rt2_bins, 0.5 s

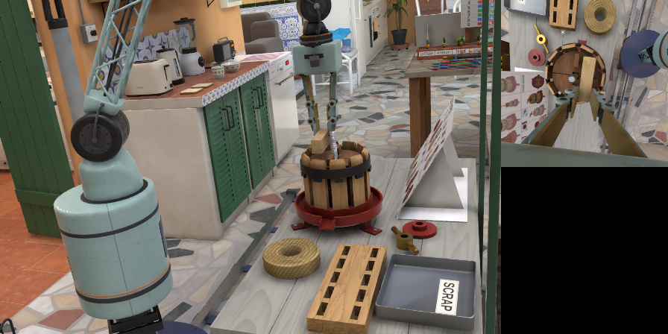R 637 -177 279, 0 0 -100, -76 65 0, 29. Base. Camera 13 -1497 690, 27 91 -33, 94 -32 -13

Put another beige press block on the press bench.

0 142 162 176 128 128 128 229 128 128 128
